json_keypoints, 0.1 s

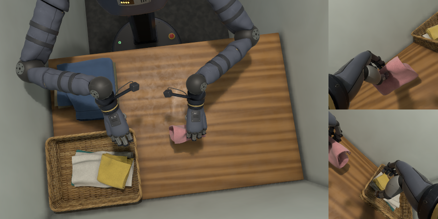R 591 -91 262, 20 4 -98, 96 18 20, 65, tips 15 7 124, 21 87 125, 4 87 125, -13 88 121, -28 90 109. L 626 151 200, 33 -3 -94, -94 9 -33, 13, tips 17 -34 123, 21 -63 126, 4 -61 125, -13 -57 122, -27 -58 109. Base. Camera 617 47 1169, -9 1 -100, 13 99 0
{"right": {"points": [566.8, -95.5, 379.2, 549.8, -98.9, 253.0, 632.1, -83.5, 270.5], "thumb": [15.2, 6.6, 124.5], "index": [21.1, 86.8, 125.3], "middle": [4.3, 87.4, 125.2], "ring": [-12.7, 87.9, 121.2], "little": [-27.6, 89.8, 109.0]}, "left": {"points": [586.2, 154.8, 313.2, 610.7, 152.8, 194.5, 641.7, 149.9, 205.6], "thumb": [16.7, -34.0, 123.4], "index": [21.0, -62.8, 125.8], "middle": [4.4, -61.2, 125.1], "ring": [-13.1, -57.0, 121.8], "little": [-27.1, -57.6, 109.1]}, "base": [0.0, 0.0, 0.000]}

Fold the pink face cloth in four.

{"right": {"points": [566.8, -95.5, 379.2, 549.8, -98.9, 253.0, 632.0, -83.5, 270.5], "thumb": [15.1, 6.7, 124.4], "index": [21.1, 87.1, 125.4], "middle": [4.4, 87.6, 125.2], "ring": [-12.6, 87.9, 121.2], "little": [-28.0, 90.0, 109.4]}, "left": {"points": [600.3, 147.5, 291.8, 640.8, 144.0, 178.5, 659.0, 142.5, 186.8], "thumb": [17.0, -48.0, 118.8], "index": [20.6, -51.8, 122.4], "middle": [4.4, -56.2, 123.1], "ring": [-12.9, -55.5, 121.2], "little": [-27.0, -57.6, 109.1]}}
